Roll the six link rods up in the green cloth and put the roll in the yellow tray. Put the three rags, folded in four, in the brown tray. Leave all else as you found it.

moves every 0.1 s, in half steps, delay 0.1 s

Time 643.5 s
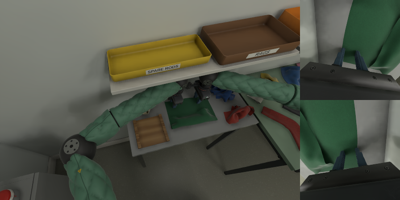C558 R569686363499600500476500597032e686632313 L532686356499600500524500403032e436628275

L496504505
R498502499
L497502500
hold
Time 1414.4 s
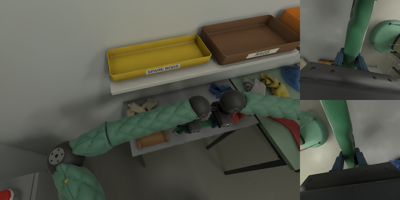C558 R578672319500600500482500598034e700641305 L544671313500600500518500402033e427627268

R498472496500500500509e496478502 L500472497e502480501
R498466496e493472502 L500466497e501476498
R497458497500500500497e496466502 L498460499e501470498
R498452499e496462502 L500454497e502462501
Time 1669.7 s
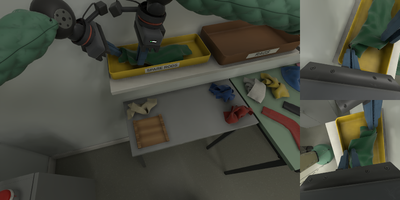C558 R492580337473596497476496597011e631548323 L472586354547579539537523410002e390545218

R526472509503502500506
R538472517503502500500
R545476521506502500503
R551478523506504500500
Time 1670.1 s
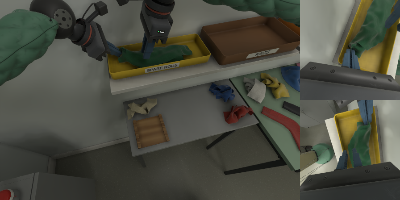C558 R499575341473596500478494597020e637545323 L472586354547579539537523410002e390545218

R551482523506504500500
R553486527506504500500e534494498
R554490526508502499500e534492498
R557490528508502499500e538496496
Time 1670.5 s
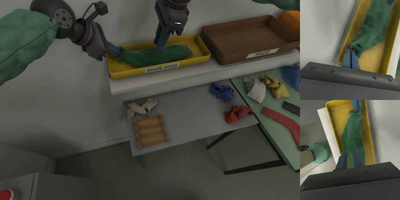C558 R509573346473596505480489597020e647543323 L472586354547579539537523410002e390545218

R563492531508502499503e538498496
R565492532507502498500e539496494
R563494531508502497500
R560494528510502498500
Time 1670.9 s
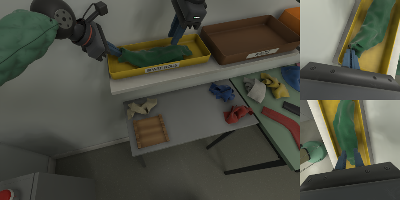C558 R522572353475596511481484597023e658541321 L472586354547579539537523410002e390545218

R553496525508500499500
R544494520506500500500
R532494515504500498500
R521496510
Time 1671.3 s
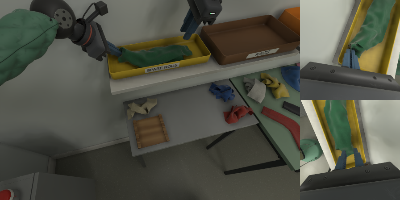C558 R531571358475596516481479596023e665541319 L472586354546579539537523410002e390545218

hold
R503498497
hold
hold
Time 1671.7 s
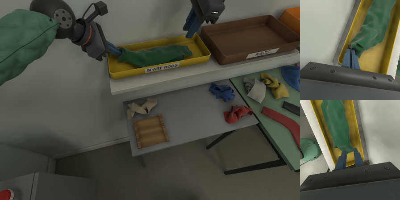C558 R531571358476596516481479596023e666541319 L472586354547579539537523410002e390545218

hold
R507504492501498498500
R509512489504496498500
R512520484504494498500
R513522482505494497500
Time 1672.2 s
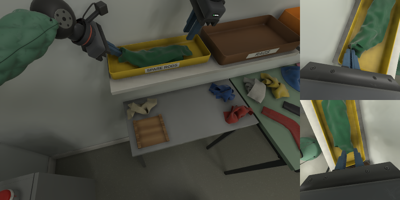C558 R532574357476596517479478595023e667542319 L472586354547579539537523410002e390545218

R513524482505494497500
R514524483505492497500
R512524486504492495500
R508524488504494495500
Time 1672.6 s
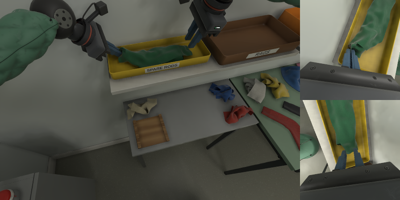C558 R534579354478596519474475593023e670544318 L472586354547579539537523410002e390545218

R504522493504496495500e493506502
R503520497504496498500
R503518500504496498500
R504520498503496497500
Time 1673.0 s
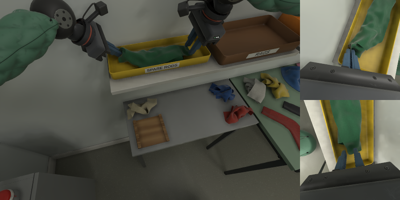C558 R535584353480596521470473592023e670545318 L472586354547579539537523410002e390545218

R504516498503496497500
R501510498
R501506498
R503504500
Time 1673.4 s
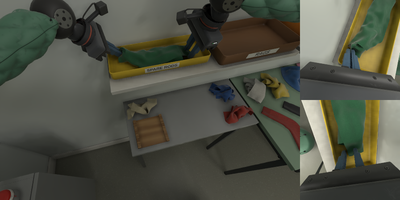C558 R535588353481596522468472590023e670546318 L472586354546579539537523410002e390545218

R503502503
R502500501
R502500501
hold
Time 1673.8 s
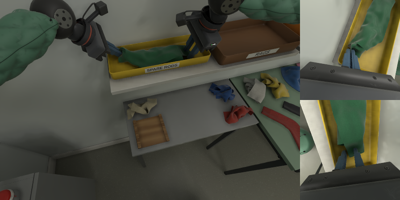C558 R535589354481596522468472590023e669547318 L472586354547579539537523410002e390545218

hold
R503496497
hold
hold
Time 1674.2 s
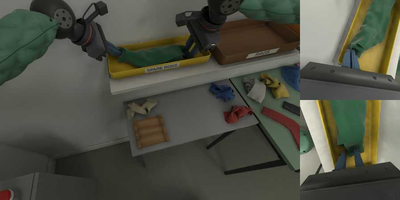C558 R535589354481596522468472590023e669547317 L472586354547579539537523410002e390545218

hold
hold
hold
R503496497500500500496
R503498497
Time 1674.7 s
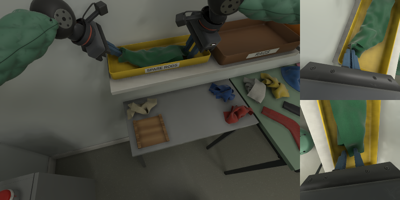C558 R535589354481596522468472590023e669547318 L472586354547579539537523410002e390545218

R503498497500500500491
R503500500
R503498500500500500496
hold
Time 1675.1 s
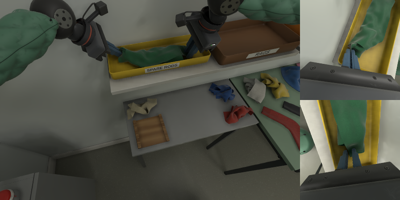C558 R535589354481596522468473591010e669547318 L472586354547579539537523410002e390545218

R503498497500500500496
hold
R503500497
hold
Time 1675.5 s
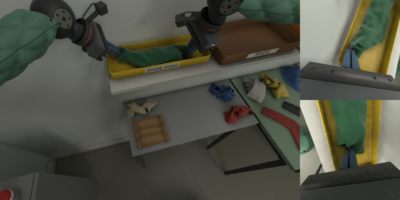C558 R535589354481596522468473591002e669547318 L472586354547579539537523410002e390545218

hold
hold
hold
hold
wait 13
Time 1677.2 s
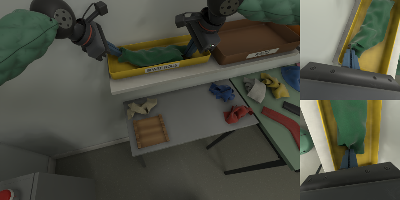C558 R535590354481596522468473591002e669547318 L472586354547579539537523410002e390545218

hold
hold
hold
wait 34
R503490500
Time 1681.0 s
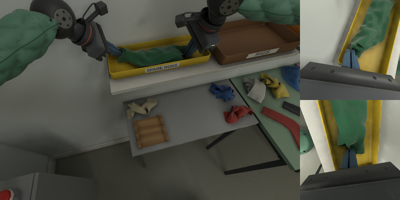C558 R535590354481596522468473591002e669547318 L472586354547579539537523410002e390545218

R502482501500502503500
R500476500499504504500
R500474500496504505500
R500474503496504505500
